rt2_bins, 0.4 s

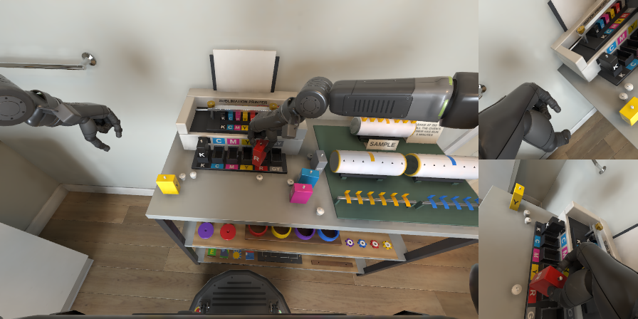R 481 -65 122, -1 0 -100, 47 89 -1, 12, tips 15 27 124, 15 65 125, 7 45 63, -10 43 56, -22 42 51. L 442 343 191, 0 -1 -100, -96 26 0, 21, tips 15 -22 124, 15 -72 126, 7 -44 74, -10 -40 66, -21 -39 59. Base. Head 0 50. Camera 81 1 561, 62 0 -78, 0 -100 0

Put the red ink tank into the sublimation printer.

0 151 121 128 128 129 183 255 128 128 128 128 128 128 128 128 128 128 128 128 128 128 128 128 128 128 128 128 128 200 128 128 128 128 128 128 128 128 128 128 128 128 128 128 128 128 128 128 128 128
